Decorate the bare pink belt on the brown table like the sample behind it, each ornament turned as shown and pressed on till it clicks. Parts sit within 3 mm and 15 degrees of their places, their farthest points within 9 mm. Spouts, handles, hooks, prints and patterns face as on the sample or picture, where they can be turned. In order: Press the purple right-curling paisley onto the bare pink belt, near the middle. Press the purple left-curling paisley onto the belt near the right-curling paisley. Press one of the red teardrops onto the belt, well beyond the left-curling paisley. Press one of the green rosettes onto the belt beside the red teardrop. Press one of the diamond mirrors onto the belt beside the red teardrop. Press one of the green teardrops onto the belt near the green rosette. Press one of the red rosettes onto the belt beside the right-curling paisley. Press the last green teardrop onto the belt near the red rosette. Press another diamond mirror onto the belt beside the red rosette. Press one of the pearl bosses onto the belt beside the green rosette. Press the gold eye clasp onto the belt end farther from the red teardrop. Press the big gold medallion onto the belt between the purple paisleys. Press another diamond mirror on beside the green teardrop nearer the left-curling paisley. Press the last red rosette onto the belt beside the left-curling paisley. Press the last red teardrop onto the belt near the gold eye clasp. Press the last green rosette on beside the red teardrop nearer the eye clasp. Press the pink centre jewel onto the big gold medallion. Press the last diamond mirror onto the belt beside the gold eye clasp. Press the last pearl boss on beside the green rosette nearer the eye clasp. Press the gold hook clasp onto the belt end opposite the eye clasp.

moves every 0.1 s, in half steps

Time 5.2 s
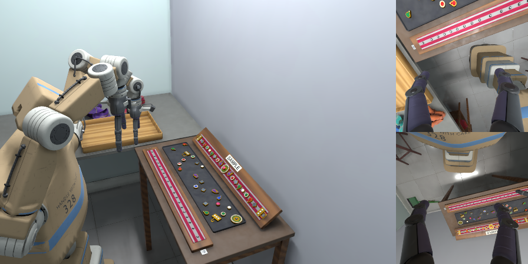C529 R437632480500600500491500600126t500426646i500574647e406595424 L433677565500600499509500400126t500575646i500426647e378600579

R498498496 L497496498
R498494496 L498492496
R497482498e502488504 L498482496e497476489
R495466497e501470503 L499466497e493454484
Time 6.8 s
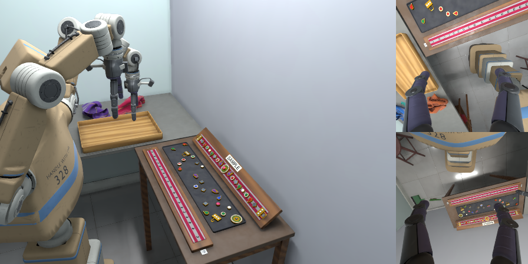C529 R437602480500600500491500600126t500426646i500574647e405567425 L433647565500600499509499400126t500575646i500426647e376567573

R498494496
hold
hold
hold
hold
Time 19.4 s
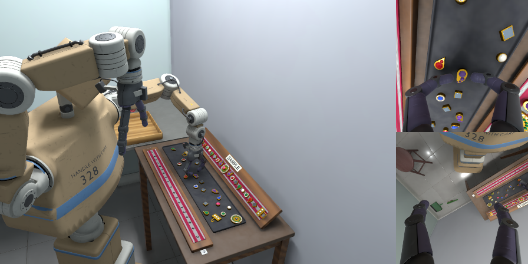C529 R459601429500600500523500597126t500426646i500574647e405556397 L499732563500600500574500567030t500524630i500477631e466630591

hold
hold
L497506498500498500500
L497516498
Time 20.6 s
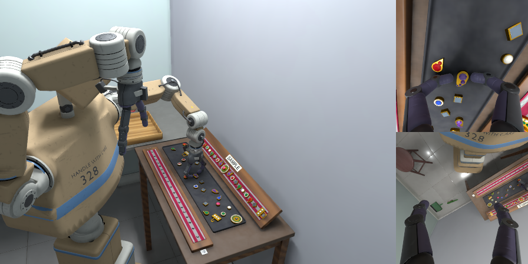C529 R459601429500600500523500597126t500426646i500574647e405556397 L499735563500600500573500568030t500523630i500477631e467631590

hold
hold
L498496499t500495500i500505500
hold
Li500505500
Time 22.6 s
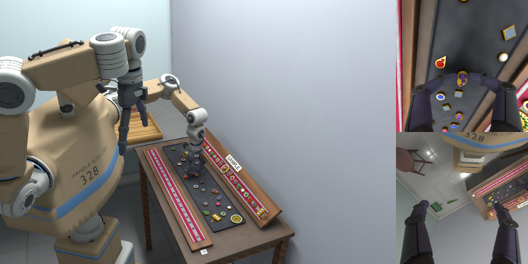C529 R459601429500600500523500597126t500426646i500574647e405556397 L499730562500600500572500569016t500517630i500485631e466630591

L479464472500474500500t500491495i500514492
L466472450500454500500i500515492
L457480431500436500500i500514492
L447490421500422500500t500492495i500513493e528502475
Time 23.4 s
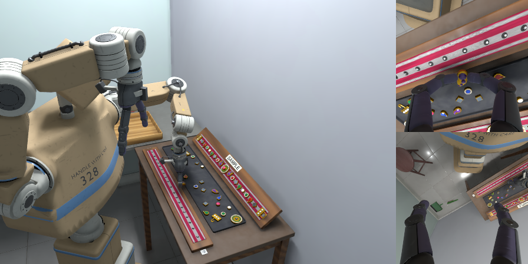C529 R459601429500600500523500597126t500426646i500574647e406557397 L481726534500600500487500599015t500517630i500485631e475630582

L457500438499440502500
L472502461500460500500i500511494
L486504480498478499500
L493504492
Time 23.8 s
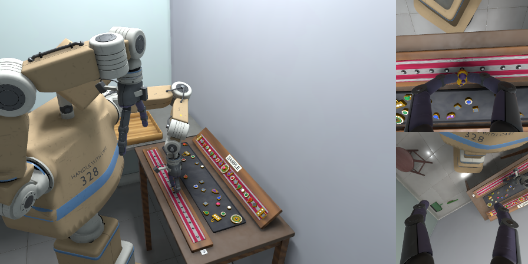C529 R459601429500600500523500597126t500426646i500574647e406557397 L476727527500600500462500592016t500517630i500485631e480633574

L497502498
hold
hold
hold
L497500498500508500500
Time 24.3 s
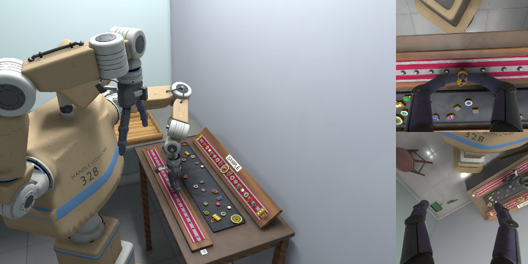C529 R459601429500600500523500597126t500426646i500574647e406557397 L476727527500600500462500592016t500517630i500485631e480633574

L497502498500518500500
L497504498500522500500
L497504498500522500500
L497506498
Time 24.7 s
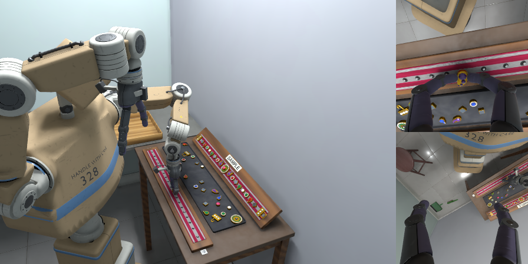C529 R459601429500600500523500597126t500426646i500574647e406557397 L476728527500600500475500597016t500517630i500485631e480634574

L498508499
L498508499
L498508499501502498500
L498512499
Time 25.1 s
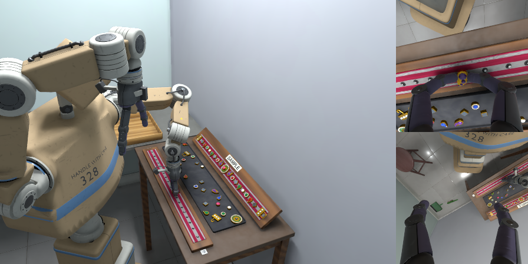C529 R459601429500600500523500597126t500426646i500574647e406557397 L476731527500600500477500597016t500517630i500485631e480636573

L498518499
L500516500t500492497i500513494
Lt500489496i500517492
Lt500484493i500524487
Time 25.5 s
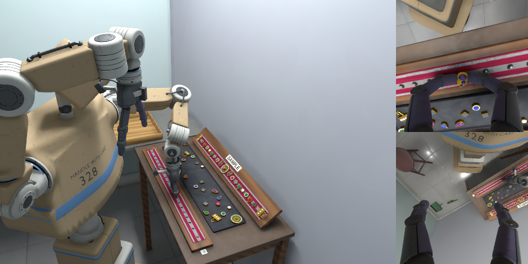C529 R458601429500600500523500597126t500426646i500574647e406557397 L476731527501600500478500597016t500518628i500485629e480636573

Lt500483492i500526485
Lt500487494i500520489
L498502499t500495498i500508497
L498494499t500501500i500499500
L498488499t500504500i500497500e504484498
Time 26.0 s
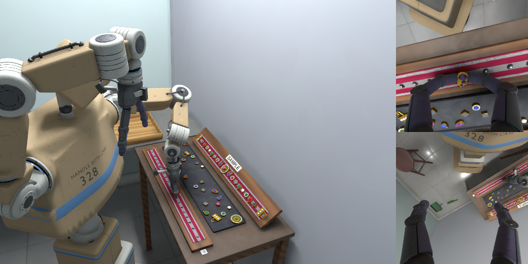C529 R459601429500600500523500597126t500426646i500574647e406557397 L476731527500600500478500597016t500518629i500485629e480636573

L500482500500502500500t500505501i500495500e502484501
L507476500500508500500t500504500i500495500e500484504
L524476502500518500500t500502501i500495501e497484510
L559480509500538500500e496482507
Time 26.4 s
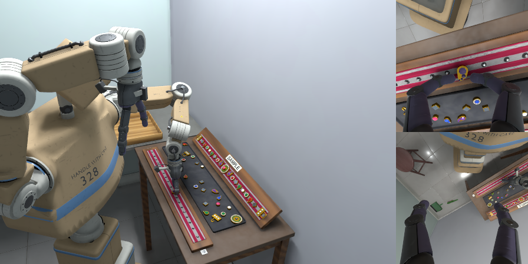C529 R459601429500600500523500597126t500426646i500574647e406557397 L478728527501600500484500599026t500522629i500480629e480633574

L592486516502558501500t500501501e500476504
L621492522502576501500
L634496524500584500500i500499501
L626500522500580500500
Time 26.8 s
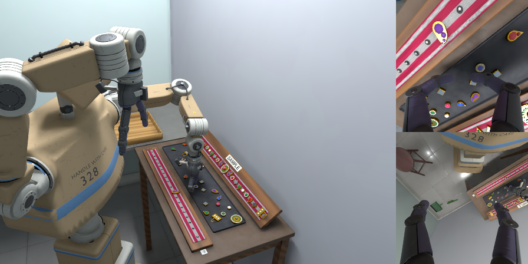C529 R459601429500600500523500597126t500426646i500574647e406557397 L501726531499600500531501595029t500523630i500478630e481629573

L611508520501574498500
L578518513502552497500
L547524506502532497500
L521526500501514498500
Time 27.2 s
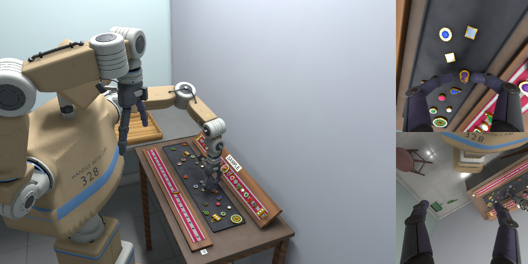C529 R459601429500600500523500597126t500426646i500574647e406557397 L519730535499600500565500576029t500524630i500477631e485630564

L510520494
hold
L498502496
hold
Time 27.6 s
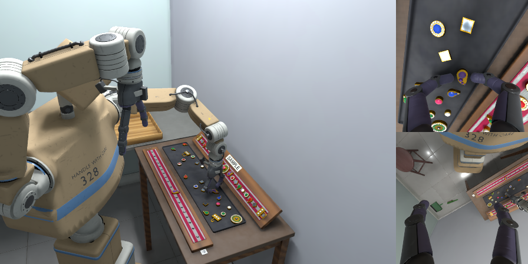C529 R459601429500600500523500597126t500426646i500574647e406557397 L521733534500600500566500575029t500524630i500477631e486632562

hold
L498502499t500495500i500505500
L497506498500498500500
L497504498t500495500i500505500
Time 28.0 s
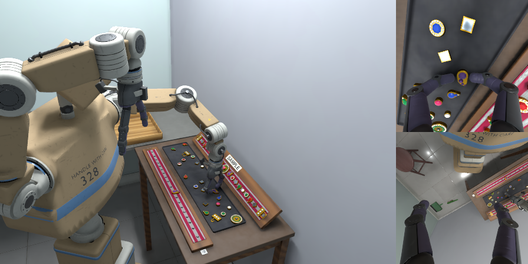C529 R459601429500600500523500597126t500426646i500574647e406557397 L521734534500600500566500575026t500521630i500479631e486633562

Lt500497500i500505500
Li500505500
Lt500498500
Lt500497500
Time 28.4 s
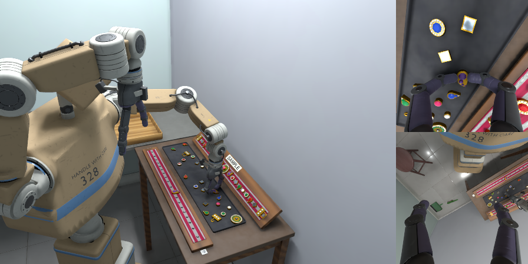C529 R459601429500600500523500597126t500426646i500574647e406557397 L521734534500600500566500575016t500517630i500485631e486633562

L497496501t500498498i500505497
L497486501t500493495i500514491
L496472500500498500500t500488491i500522485
L486462501501490498500t500488493i500520488e495472513
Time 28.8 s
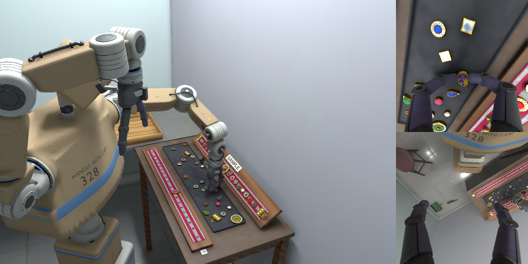C529 R459601429500600500523500597126t500426646i500574647e406557397 L521732534500600500565500576015t500518630i500485630e486632563

L472460505501480498500t500487493e490474525
L441466514500456500500t500488493i500518490
L412474521499432502500i500517490
L387486527500414500500t500489494i500515492
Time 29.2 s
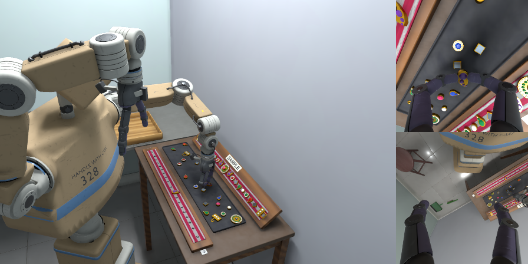C529 R459601429500600500523500597126t500426646i500574647e406557397 L510726537500600500540500592015t500518630i500486630e481628573

L376494530500406500500t500490494i500514492
L369498531499398502500t500491494i500513493e447506568
Re504502500 L372498530499400502500t500491495
L380498528499406502500t500492495i500512494
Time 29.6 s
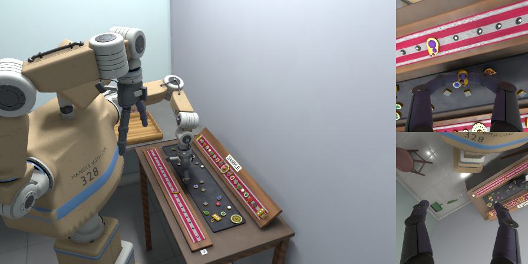C529 R459601429500600500523500597126t500426646i500574647e406557397 L484725543501600500473500596015t500518630i500486631e470630587

L394500524499418502500
L423504518499440502500
L456506509500466500500
L480504502500484500500
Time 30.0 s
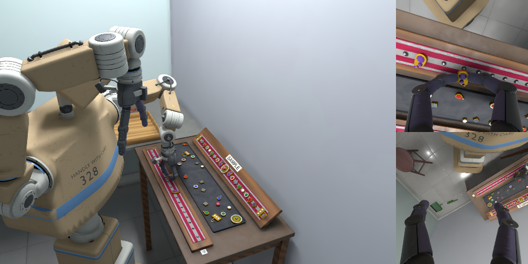C529 R459601429500600500523500597126t500426646i500574647e406557397 L468726548501600500434501575015t500518630i500486631e462632594

L493502500
L498500499501500503500
hold
hold
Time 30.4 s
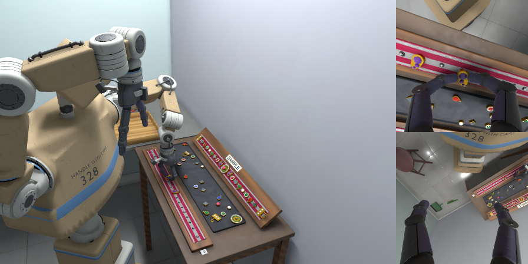C529 R459601429500600500523500597126t500426646i500574647e406557397 L468727548500600500433500574015t500518630i500486631e462632594

hold
L498502496500508500500
L498508496500514500500
L499510497
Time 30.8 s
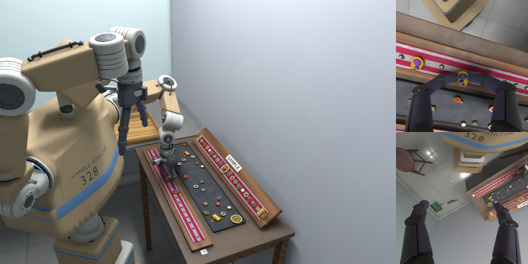C529 R459601429500600500523500597126t500426646i500574647e406557397 L468728547499600500435500576015t500518630i500486631e462633593

L498510499
L497508498
L497508498
L498514499
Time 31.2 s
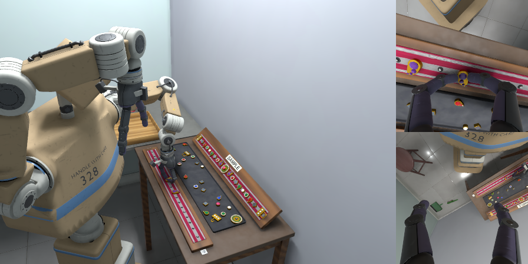C529 R459601429500600500523500597126t500426646i500574647e406557397 L468731547499600500437499578015t500518630i500486631e463634593

L498518499
L498516499t500491496i500513494
Lt500487495i500519490
L497512501500500500500t500484493i500524487
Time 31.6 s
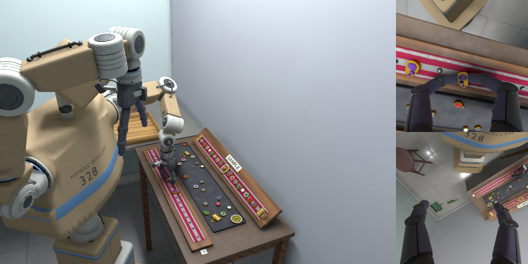C529 R458601429500600500523500597126t500426646i500574647e406557397 L468731547500600500437500578016t500518628i500485628e463634593

Lt500483492i500525485
Lt500487495i500520490
L498502499t500496498i500508497
L498494499t500501500i500499500
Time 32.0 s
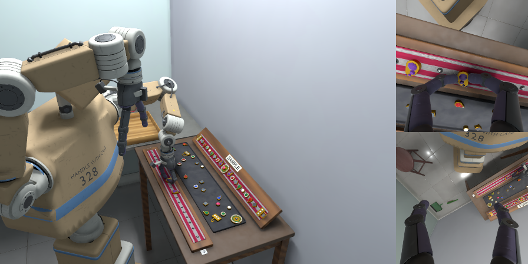C529 R459601429500600500523500597126t500426646i500574647e406557397 L468731547500600500438500578016t500518628i500486629e463634593

L498488499t500503500i500497500
L497482501t500504500
L499476509500492500500t500502501i500495501
L503476527500480500500i500496501
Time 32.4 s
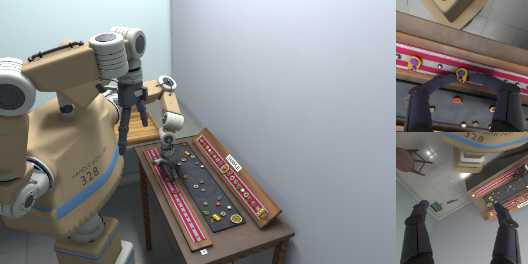C529 R459601429500600500523500597126t500426646i500574647e406557397 L468728549499600500435499576023t500522628i500482629e462633594

L509480561500458500500t500500501
L516486592501436498500t500500501i500498501
L521492620501418498500i500498501
L524496634501408498500
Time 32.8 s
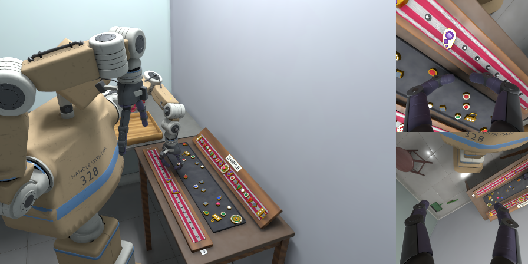C529 R459601429500600500523500597126t500426646i500574647e406557397 L472726569500600500407500537025t500522630i500479630e445631604

L526496640500404500500
L526496640500402500500
L525496637503404499500
L526498640503404499500
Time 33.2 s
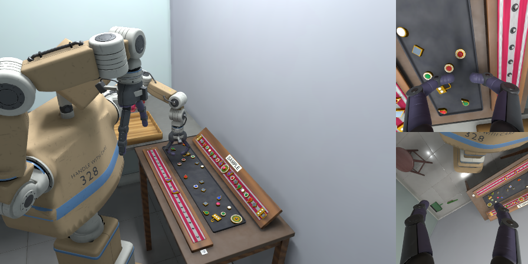C529 R459601429500600500523500597126t500426646i500574647e406557397 L477726595499600499403499477026t500522630i500479630e433630607

L526498640503404499500
L525498637503406499500
L524502622503414499500
L521508607503426499500
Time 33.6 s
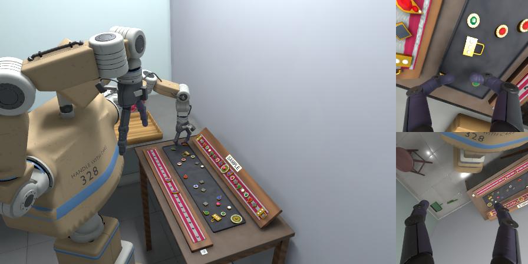C529 R459601429500600500523500597126t500426646i500574647e406557397 L483727626500600498443499418026t500522630i500479630e438630606

L516514576503446499500
L509520544504470500500
L501522519504488500500
L494518506503496499500
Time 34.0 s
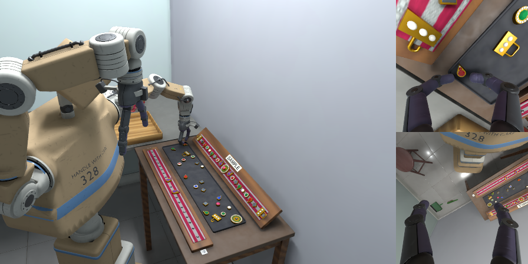C529 R459601429500600500523500597126t500426646i500574647e406557397 L484731635500600500461500408026t500521630i500479630e448634602

hold
L497500498
hold
hold
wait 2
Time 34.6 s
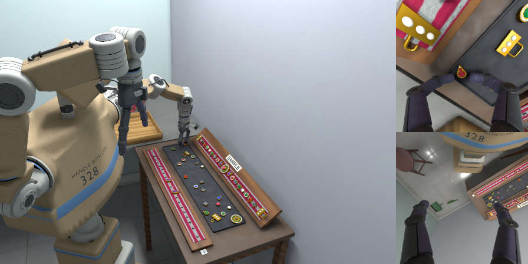C529 R459601429500600500523500597126t500426646i500574647e406557397 L484732635500600500461500408026t500521630i500479630e448635602

L497496498t500495500i500505500
L498498499
L498500499
L497502498t500497500i500504500
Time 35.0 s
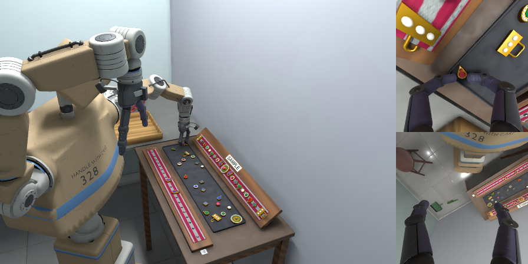C529 R459601429500600500523500597126t500426646i500574647e406557397 L484733635500600500461500408017t500517630i500483630e449635602

L497502498t500500499i500503499
L498502496t500495497i500511495
L497500494t500500499i500503499
L493498489t500495498i500509496
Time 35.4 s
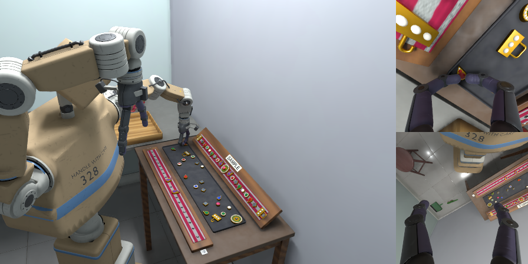C529 R459601429500600500523500597126t500426646i500574647e406557397 L484734635500600500461500408007t500514628i500490628e449635602

L489496482t500501502i500495503
L488496477t500501502
L490496478
L491496483
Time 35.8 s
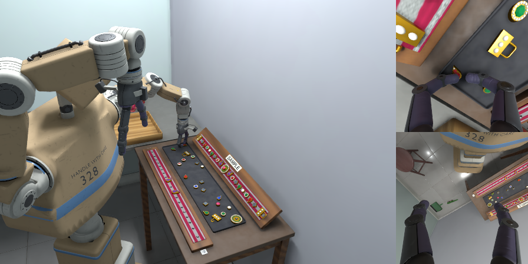C529 R459601429500600500523500597126t500426646i500574647e406557397 L482734631500600500461500408011t500515630i500487629e445633604

L496492491i500497502
L498488496i500497502
Li500498501
Li500501500
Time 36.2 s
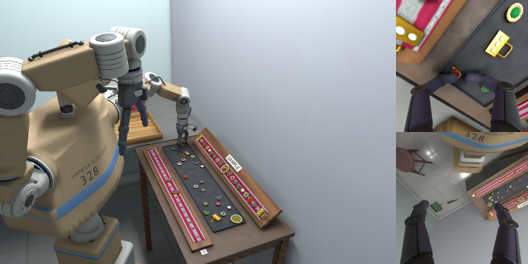C529 R459601429500600500523500597126t500426646i500574647e406557397 L482733631500600500461500408014t500515630i500484631e443633604

Li500501500
hold
L497494498
L497488498
L498480499
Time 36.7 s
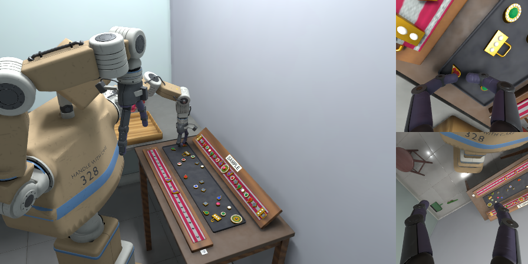C529 R459601429500600500523500597126t500426646i500574647e406557397 L482732631500600500461500408013t500515630i500485631e443632604

L502476504
L507480508
L508494509
L507506508
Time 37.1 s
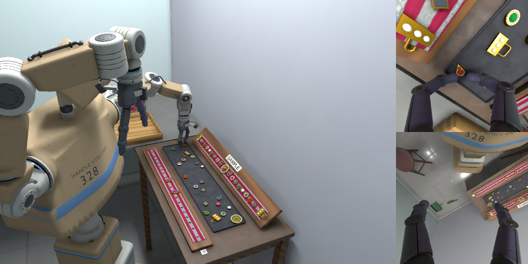C529 R459601429500600500523500597126t500426646i500574647e406557397 L484730633500600500461500408013t500515630i500485631e445632604

L499512506
L493512505
L491506499
L495500497
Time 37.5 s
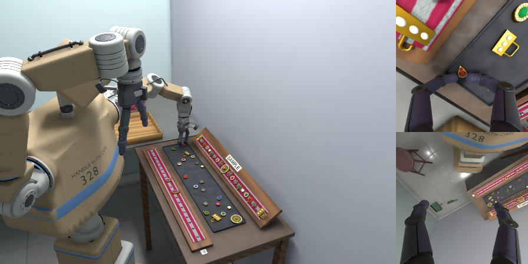C529 R459601429500600500523500597126t500426646i500574647e406557397 L483732634500600500461500408013t500515630i500485631e446634603

hold
hold
L498504499
L497508498
L496506495
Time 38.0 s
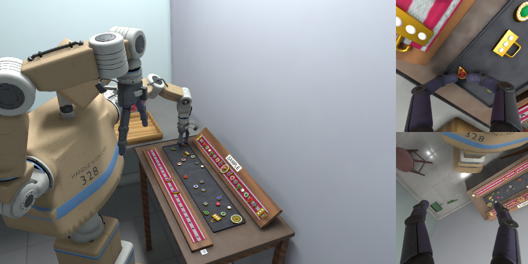C529 R459601429500600500523500597126t500426646i500574647e406557397 L483734634500600500461500408013t500515630i500485631e447634603

L494500494
L493496489
L493496484
L493496484
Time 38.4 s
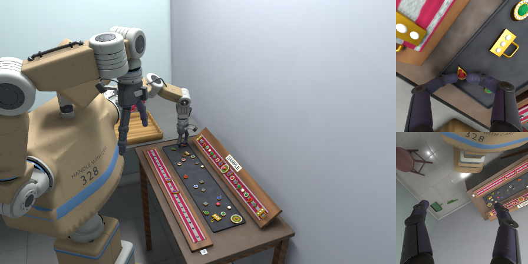C529 R459601429500600500523500597126t500426646i500574647e406557397 L482734632500600500461500408013t500515630i500485631e445634603

L494496490
L496490495
L497486498
L497488498
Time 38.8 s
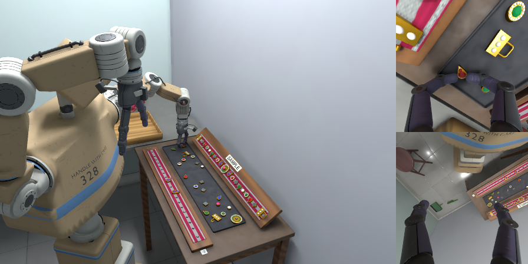C529 R459601429500600500523500597126t500426646i500574647e406557397 L482733631500600500461500408013t500515630i500485631e443633604

hold
hold
hold
L498496499500496500500t500507500i500493500
L498494499500490500500
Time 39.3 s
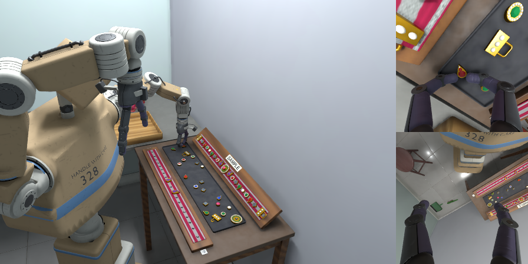C529 R459601429500600500523500597126t500426646i500574647e406557397 L482733631500600500462500407015t500516630i500484631e443633604

L499496497500486500500
L498498499500486500500
L498500499
L498500499
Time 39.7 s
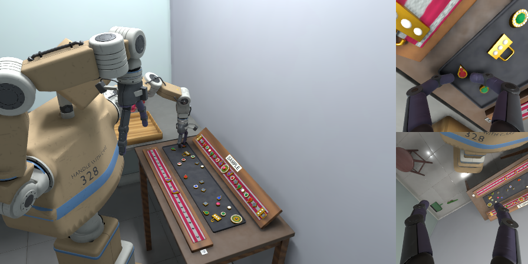C529 R459601429500600500523500597126t500426646i500574647e406557397 L482733631500600500470500405027t500522630i500478631e444633604

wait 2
L497496498
hold
Lt500494500i500505499
L497502498
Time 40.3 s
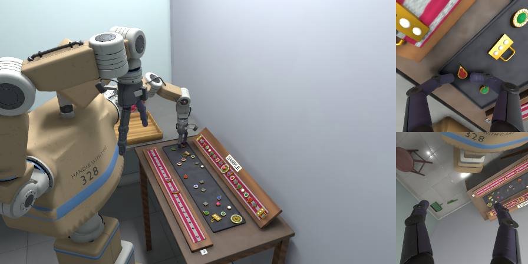C529 R459601429500600500523500597126t500426646i500574647e406557397 L482733631500600500470500405026t500521630i500479631e444633604

L498506496t500494500i500505500
L498504496i500505500
Lt500498500i500505500
Lt500498500i500505500
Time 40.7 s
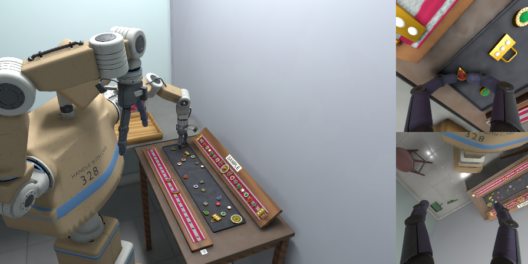C529 R459601429500600500523500597126t500426646i500574647e406557397 L482735631500600500470500405014t500515630i500485631e444634604

Lt500502500i500501500
Lt500499498i500505497
L497496498
L497486498t500496498i500506497
